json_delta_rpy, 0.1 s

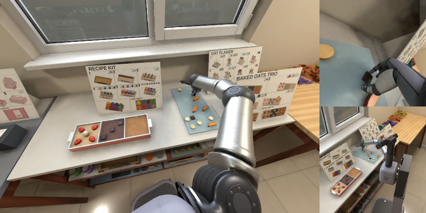R 550 -529 23, 0 0 -100, 36 -93 0, 22, tips 13 15 105, 13 63 105, 5 37 63, -8 34 55. Base. Head -26 49. Camera 121 -36 568, 59 -28 -76, -43 -90 0

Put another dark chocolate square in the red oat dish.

{}
